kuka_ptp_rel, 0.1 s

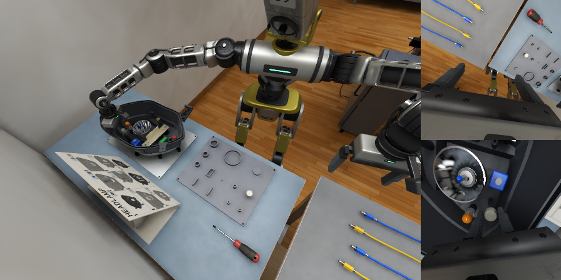R joints 62 78 -68 52 -91 83 -131, 367 -659 102, 0 0 -100, 97 23 0, 30. L joints 124 44 -103 87 -66 103 -138, 459 240 366, 0 0 -100, 0 -100 0, 110. Torso joints 393. Base. Camera 763 -15 836, -52 -23 -82, -32 94 -7

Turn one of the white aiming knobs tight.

R: PTP_REL {A1 -0.15, A2 -0.07, A3 0.23, A4 -0.04, A5 -0.14, A6 0.04, A7 -10.58}
